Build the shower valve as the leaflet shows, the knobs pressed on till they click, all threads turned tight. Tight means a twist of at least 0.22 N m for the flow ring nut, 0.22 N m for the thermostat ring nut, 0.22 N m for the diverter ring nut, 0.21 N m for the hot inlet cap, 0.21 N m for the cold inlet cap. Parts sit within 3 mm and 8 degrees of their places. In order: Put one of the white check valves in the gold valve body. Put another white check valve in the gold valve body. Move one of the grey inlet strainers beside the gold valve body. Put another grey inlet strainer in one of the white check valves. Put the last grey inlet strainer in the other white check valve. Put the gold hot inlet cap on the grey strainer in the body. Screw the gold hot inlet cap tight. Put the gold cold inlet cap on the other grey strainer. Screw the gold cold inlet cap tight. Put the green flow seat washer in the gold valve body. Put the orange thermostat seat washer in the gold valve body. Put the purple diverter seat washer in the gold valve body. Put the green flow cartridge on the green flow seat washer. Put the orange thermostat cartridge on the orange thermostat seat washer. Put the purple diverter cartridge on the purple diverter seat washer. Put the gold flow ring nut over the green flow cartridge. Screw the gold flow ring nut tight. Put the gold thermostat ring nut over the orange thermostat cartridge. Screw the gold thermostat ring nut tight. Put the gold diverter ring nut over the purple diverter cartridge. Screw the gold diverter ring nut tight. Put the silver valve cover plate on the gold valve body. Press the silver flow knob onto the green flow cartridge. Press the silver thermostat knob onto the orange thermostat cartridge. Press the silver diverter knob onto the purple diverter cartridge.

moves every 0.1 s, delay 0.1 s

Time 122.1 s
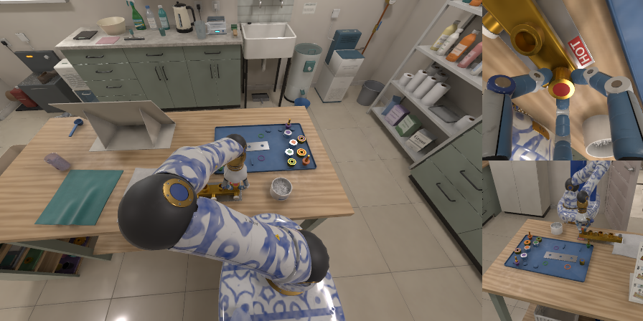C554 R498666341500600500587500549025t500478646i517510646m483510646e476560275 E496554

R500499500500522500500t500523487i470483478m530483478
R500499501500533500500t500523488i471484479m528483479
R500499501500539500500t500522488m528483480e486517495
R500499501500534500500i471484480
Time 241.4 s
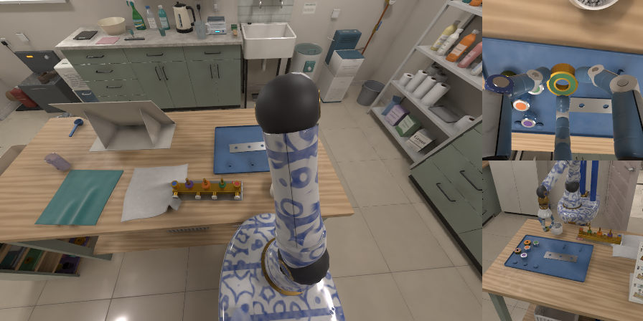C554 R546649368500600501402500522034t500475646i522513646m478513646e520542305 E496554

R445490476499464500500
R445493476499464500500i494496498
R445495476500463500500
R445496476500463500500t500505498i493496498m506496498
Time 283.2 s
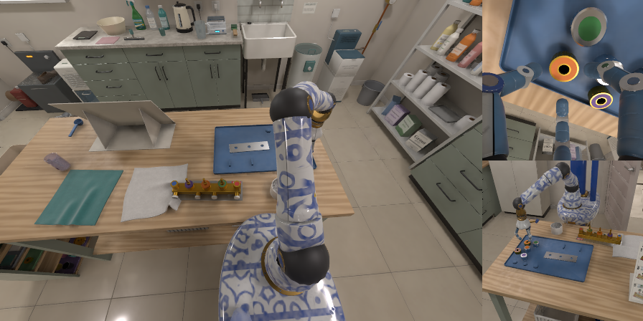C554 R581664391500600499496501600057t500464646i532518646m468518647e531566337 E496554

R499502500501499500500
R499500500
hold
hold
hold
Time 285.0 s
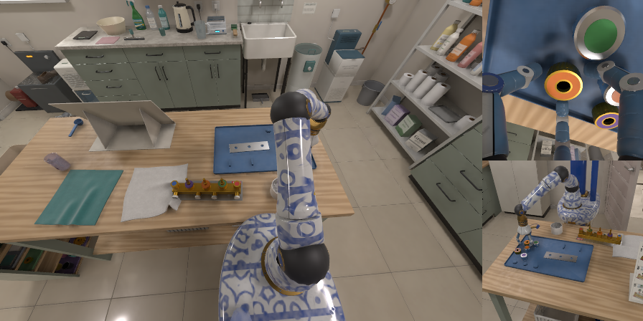C554 R581674391500600500497500600057t500464646i532518646m468518647e533571340 E496554

R500500500500498500500
R500499500500498500500t500505500m505498500
R500499500500498500500t500504500i497498500m504498500
Rt500501500i500500501m501499500
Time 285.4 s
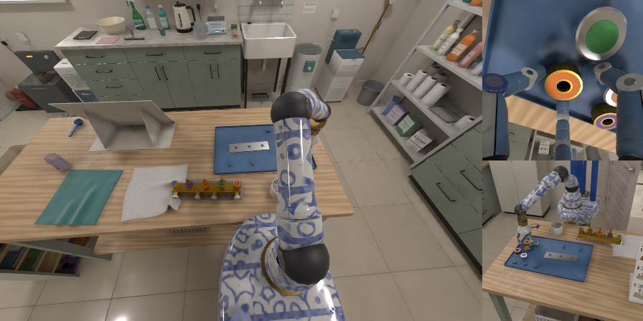C554 R581674391500600500495500600047t500469646i528516646m473516647e533571340 E496554

R500500500500499500500t500508497i490494497m511493496
R500500500500498500500t500517494i478487491m521487490
R500499500500497500500t500521491i474485486m525485486
R500493500500495500500t500518493i478487489m521489489
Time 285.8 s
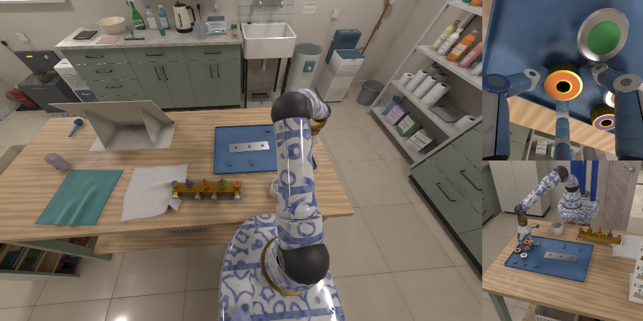C554 R581674391500600499492501600039t500472646i525515646m477513645e533571340 E496554

R499486499500492500500t500514495i482489492m517491493
R495477497500486500500t500512496i486491494m514493494
R489470495500480500500t500510497i488492495m511494496e493480485
R477466490500473500500t500509497i489493496m510495496e487474477
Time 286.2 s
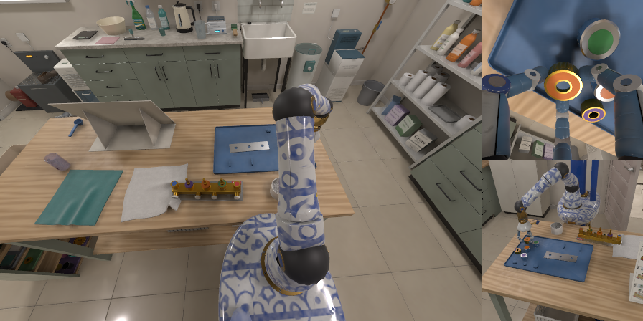C554 R579665390500600500470500596040t500472646i525515646m477513645e532564335 E496554

R465465485500467500500t500508498i491494497m508496497
R456471480499465500500t500507498i492494498m507497498
R451479478499465500500t500506498i493495497m506497498
R449485478499465500500t500504499i494496498m504498499
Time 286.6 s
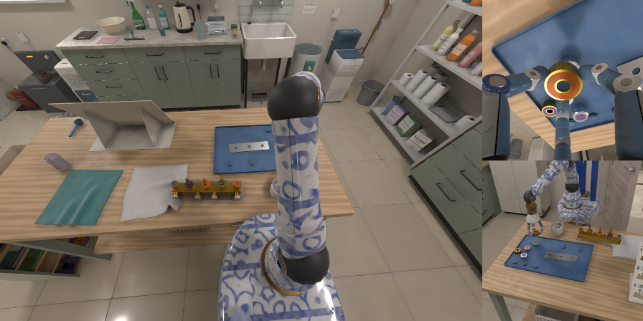C554 R560652382500600500427500568040t500472646i526515646m477513646e526550320 E496554

R448489477499464500500t500503499i496497498m502498499
R447492476499464500500t500502499i497497499m501499499
R447493477499465500500t500502499i498498499e492486471
R447495477500465500500e493489474
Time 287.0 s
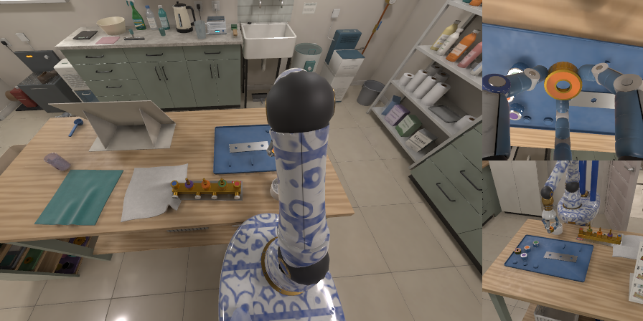C554 R540649373501600500403501526042t500471646i526515646m476513646e524543308 E496554

R447496477500465500500t500506498i494496498m506497498
R448497476499465500500t500509497i489493496m510495497
R447498476499465501500t500511496i487491495m511493496
R447498477499465501500m510494496
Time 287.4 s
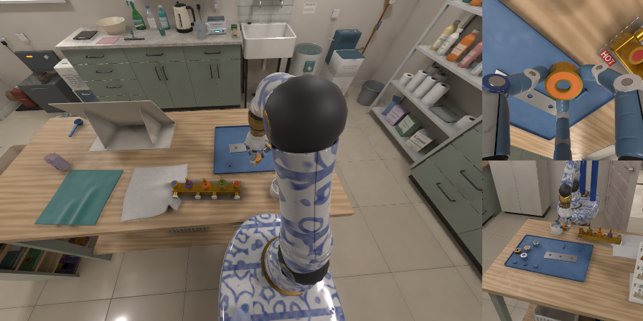C554 R513647362501600501406501465040t500472646i526515646m477513646e522538295 E496554

R448498477499465500500t500508497i489493496m508495497
R448498477499464500500t500507498i491494497m507496498
R447499476499465501500t500506498i492494497m506496498
R448499476499465501500i493495497
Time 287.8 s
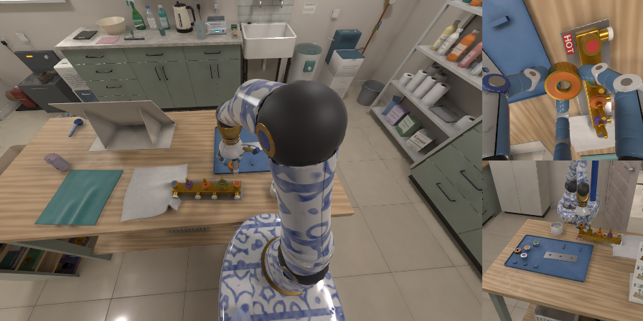C554 R490647352501600501439501421040t500472646i526515646m477513646e518538292 E496554

R450499477500466501500t500505498m505497498
R457500481500471501500i494495498e486503497
R466500485499477501500
R476499490500484501500t500507498i492494497m507496497
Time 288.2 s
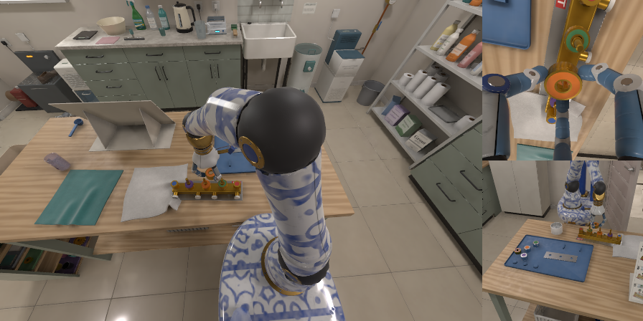C554 R470647344501600500480501402041t500472646i526515646m477513646e513539291 E496554

R485500494500490501500t500508498i491494497
R493499496i490494496m507495497
hold
Rt500507498i492494497m506496498
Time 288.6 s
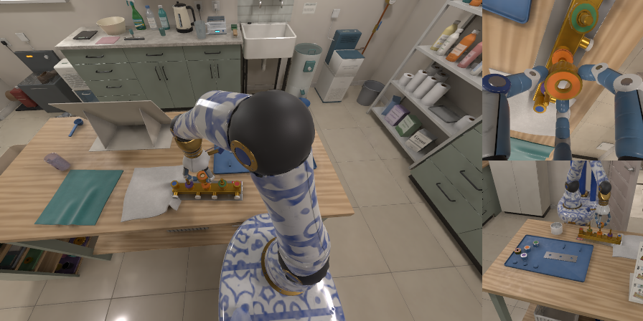C554 R466647342500600501489501401040t500472646i526515646m477513646e512539291 E496554

Rt500506498i494495498m505497498
R500500501t500504498i495496498m503498499
R499502501i496496499m503499499
R499504501t500504499
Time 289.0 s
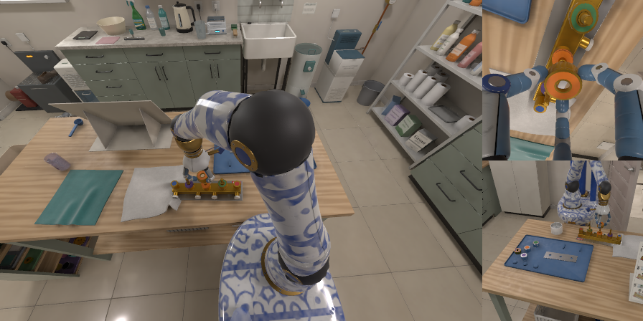C554 R466647342500600500488500401041t500471646i526515646m477513646e511539291 E496554

R500506501t500507498i493495497m506496498
R500509501t500510497i488492495m509494496
R500514501t500509497i489493496
R500517500t500508497i491494496m508495497
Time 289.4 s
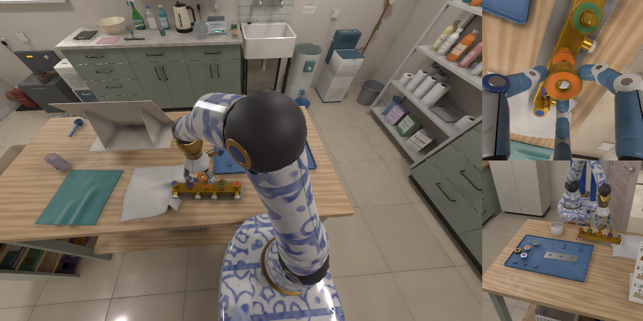C554 R466652342500600500488500401040t500472646i526514646m477513646e509541293 E496554

R500516500t500507498i492494497m506496498
R500513500
R500509500
R500507500i493495498
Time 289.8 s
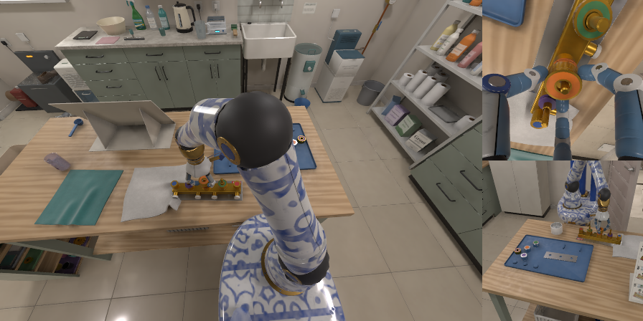C554 R466658342500600500488500401040t500472646i526514646m477513646e507543295 E496554

R500506500t500506498m505497498
R501505500i494495498
R501505500t500505498i494496498m504497499
R500505500m503498499
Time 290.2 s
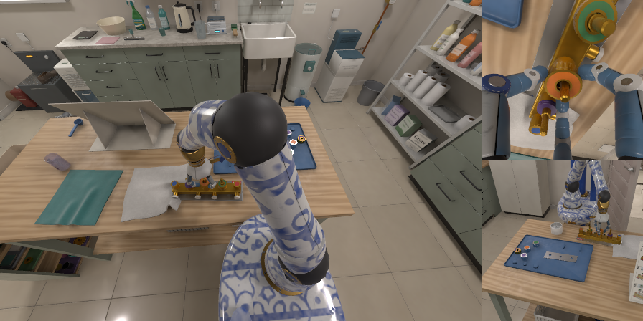C554 R466661342500600500488500401041t500472646i526515646m477513646e506544296 E496554

R500505500i495496498
R500505500t500506498i492494497m506496498
Rt500508498i490493497m508495497
Rt500508497i487492495m509494496
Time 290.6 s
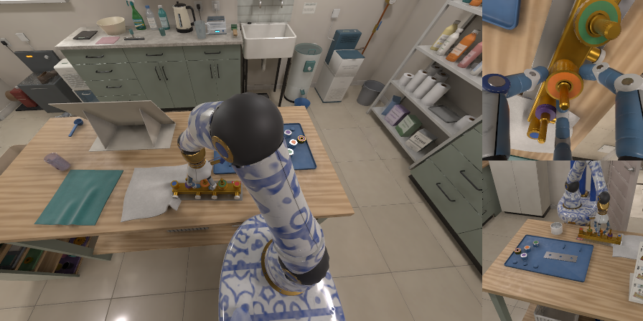C554 R466662342500600500488500401040t500473646i527515646m478513646e505544297 E496554

hold
Rt500507498i489493496m507495497
R499499500500502500500i490493496m506496498
R499500501500513500500
R500500501500527500500
R500500501500542500500t500506498i490494497e491501492
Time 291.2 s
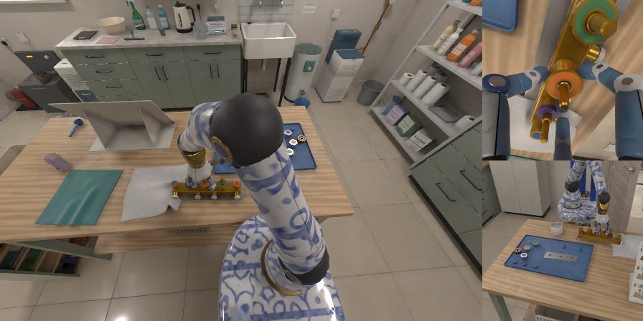C554 R466662342500600501480500402040t500473646i528515646m478513646e504544297 E496554

R501500501500553500500t500505498i490495497m504496498
R501500501500557500500i491496497m503497498
R501500501500557500500t500505499m503497499
R501500501499557500500t500506498i490495496m504497498e487504490
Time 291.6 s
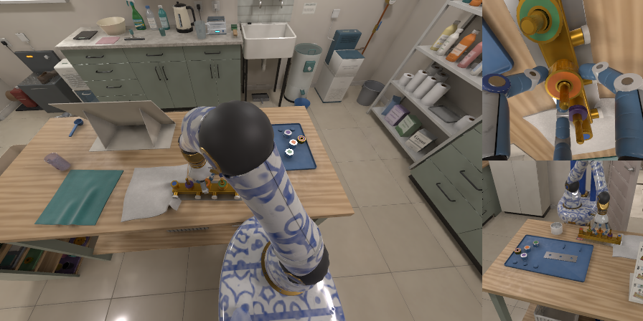C554 R466662343500600501418500442041t500472646i528515646m478513646e501545293 E496554

R501500500499557500500t501508497i487493495m507495497
R501500500500557500500i488494496
R501500500500558500500m507496498
R501500500500558500500t501509497i487493495m508496497e487506488
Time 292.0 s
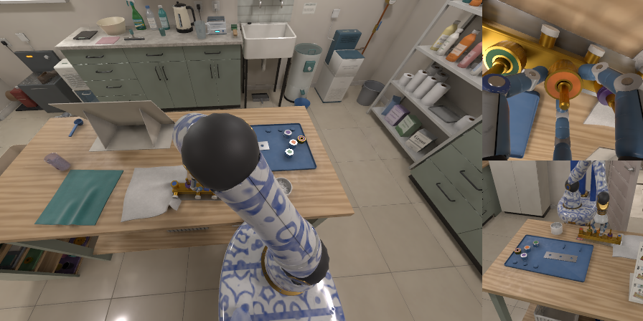C554 R467662343500600500404500526040t500472646i527514646m478513645e496546289 E496554

R501500499500557500500m508495497
R500500499500557500500
R500500499500557500500
R500500499500557500500e484509487
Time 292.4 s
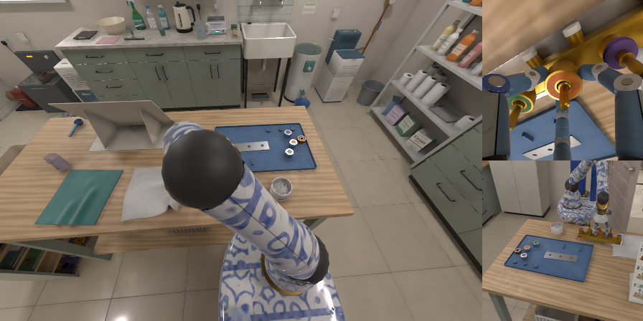C554 R467662342500600500470500595040t500472646i526514646m477512646e489549282 E496554

R500500499500558500500
R499500499500558500500t501508497m508497497
R499500499500557500500e484512486
R499500499500557500500
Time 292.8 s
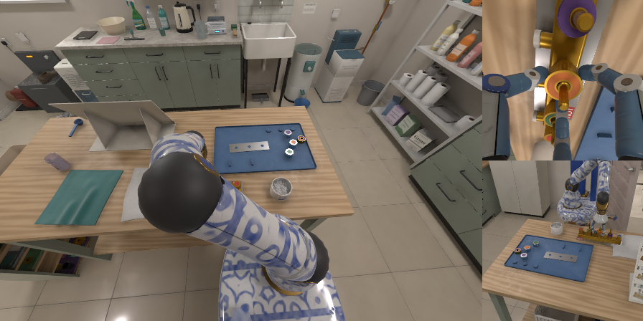C554 R467662342500600499556501583040t500472646i526515646m477513646e482554276 E496554

R498500499500557500500
R499500500500557500500t501509497m509495496e483517486
R498500500500557500500i487491495m510494496
R498500500500557500500m511494496
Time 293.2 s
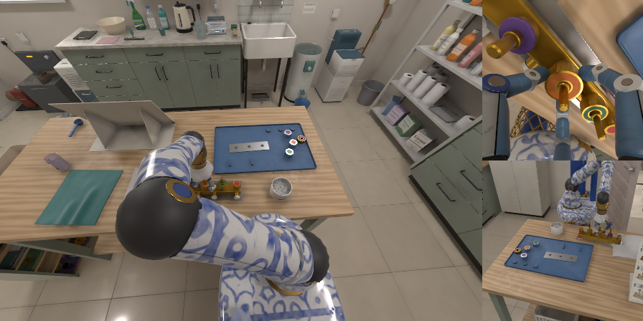C554 R467662341500600500600501509040t500473645i526515646m477513646e475561270 E496554

R499500501500557500500t501509497e484519489
R499500501500558500500t501508497i487491495m510494496
R499500501500558500500i488492495m509494496
R499500502500557500500t501507498m508495497e486521492
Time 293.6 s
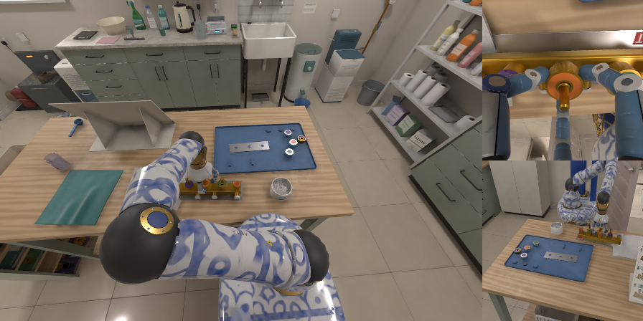C554 R466662342499600500570501429040t500473645i527515646m478514646e469569266 E496554

R499500502500553500500i489493495m507495497
R499500501500533500500t501506498
Rt501506498i488494496m506495498
Rt501505498i489494496m505495498
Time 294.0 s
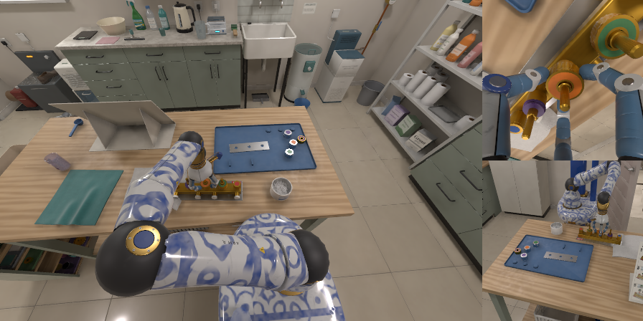C554 R466663342499600501516501401040t500473646i527515646m478514646e465574264 E496554

hold
Rt501504499i491495498m504496499
Rt500502499i497498499m502499499
R500500500500498500500t500499500i501500500m500501500
Rt500499500i501501500m499501500
R500500500500494500500t500498500i501501500m498501500
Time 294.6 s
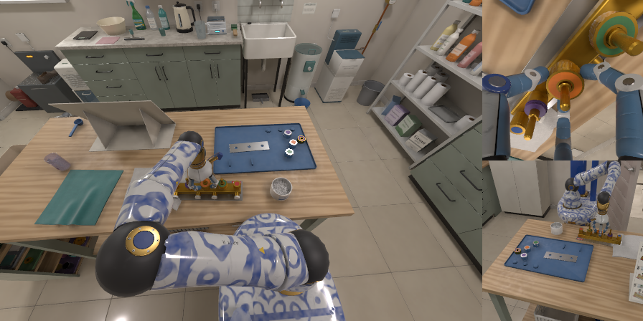C554 R466663342499600501516501401043t500472646i529517647m477515646e466574264 E496554

R500497500500475499500t500497500i502501500m497501500
R501494500500456499500t500496500i503501500m496502500e509485505
R501493500500448500500e512481506
R501493500500447500500t500497500m496502500e515479507
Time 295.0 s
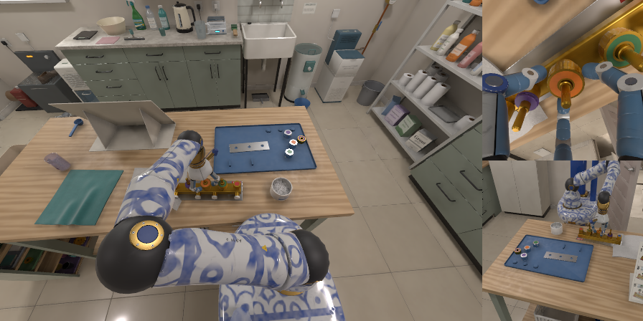C554 R466661342500600500559500419050t500469646i531518647m474517646e469568266 E496554

R501496500500447500500t500497501i499500500m496501501e515481508
R500498500500446500500e515482509
R500499499500446500500t500498501
R501499500500447500500t500499500m499500500
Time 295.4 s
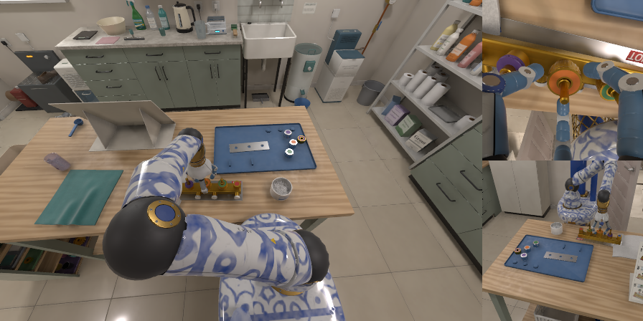C554 R466659342500600500599500489054t500465647i531518647m470518647e476559270 E496554

R500500500500447500500e514486511
R500500500500447500500
R500499500500447500500
R500499500500446500500e514488512
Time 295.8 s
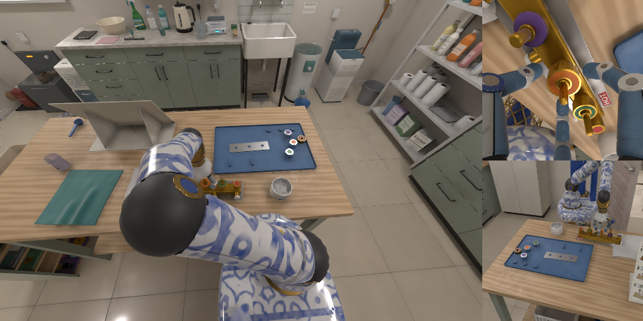C554 R466660342500600500582500558055t500465647i531518647m469518647e481555274 E496554

R500499500500446500500
R500500500500447500500
R501500500500447500500e513493511
R500499500500447500500
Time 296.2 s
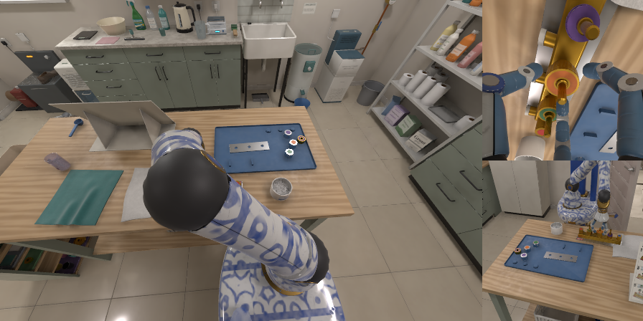C554 R466660342500600500502500600055t500465647i531518647m469518647e489549280 E496554

R500499499499447500500
R501500500499447500500
R500500500500447500500e510496509
R500500500500447500500
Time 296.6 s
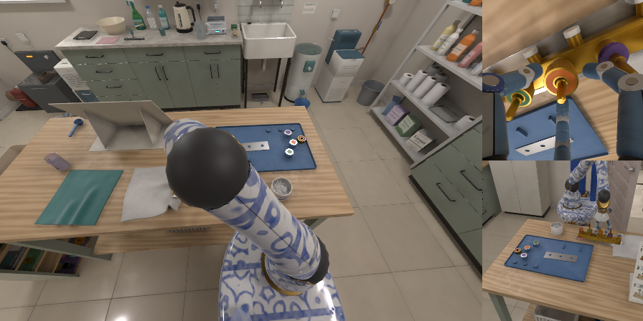C554 R466660342500600500435501576055t500465647i531518647m469518647e494546285 E496554

R500502500500447500500
R500505500500447500500
R500506500500447500500e505499510
R500506500500450500500e504500509
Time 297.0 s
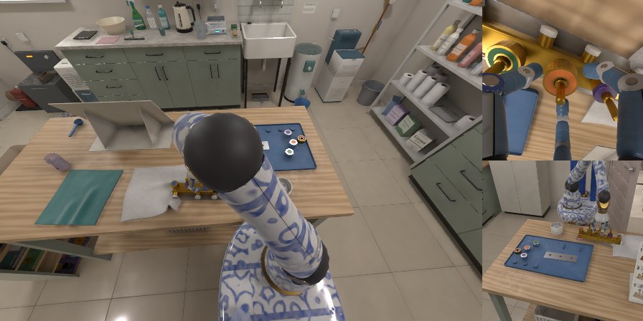C554 R466661342501600500400501494055t500465647i531518647m469518647e498545290 E496554

R501504500500469500500e503500506
hold
hold
hold
